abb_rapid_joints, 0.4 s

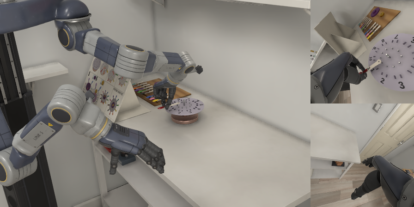R joints 2 42 -10 87 31 -92 -19, 568 -69 1009, 1 13 -99, 77 63 9, 96, tips 15 -12 123, 21 106 124, 4 106 125, -13 107 122, -28 104 102. L joints -5 79 107 87 61 75 -97, 266 470 892, -6 -16 -98, 94 -34 0, 0, tips 15 -37 124, 16 -58 125, 7 -44 67, -10 -41 60, -21 -39 55. Torso joints 616. Base. Camera 1067 -600 1496, -57 71 -41, 80 60 -7
T_ROB_R: MoveAbsJ [2.1,42.4,-9.5,87.1,31.3,-92.0,-19.2], vmax, fine, tool0;
T_ROB_R: g_MoveTo 96.0;
T_ROB_R: Set_thumb [14.9,-12.0,123.1];
T_ROB_R: Set_index [21.1,105.6,124.2];
T_ROB_R: Set_middle [3.9,106.3,125.3];
T_ROB_R: Set_ring [-12.6,106.7,121.6];
T_ROB_R: Set_little [-28.1,104.4,102.2];
T_ROB_L: MoveAbsJ [-5.4,79.1,107.2,87.2,60.8,75.2,-96.7], vmax, fine, tool0;
T_ROB_L: g_MoveTo 0.0;
T_ROB_L: Set_thumb [15.1,-36.9,124.2];
T_ROB_L: Set_index [15.8,-57.5,125.4];
T_ROB_L: Set_middle [6.5,-44.2,66.8];
T_ROB_L: Set_ring [-9.8,-40.5,59.8];
T_ROB_L: Set_little [-20.6,-38.9,55.2];
Set_torso [616.0];
Set_base [0.0,0.0,0.0];

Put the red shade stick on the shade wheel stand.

T_ROB_L: MoveAbsJ [-4.4,79.0,107.4,86.1,60.7,76.1,-96.1], vmax, fine, tool0;
T_ROB_L: Set_thumb [15.9,-44.2,122.1];
T_ROB_L: Set_index [16.9,-51.3,123.1];
T_ROB_L: Set_middle [6.4,-44.1,66.6];
T_ROB_L: Set_ring [-9.9,-40.8,59.4];
T_ROB_L: Set_little [-20.1,-38.8,55.5];
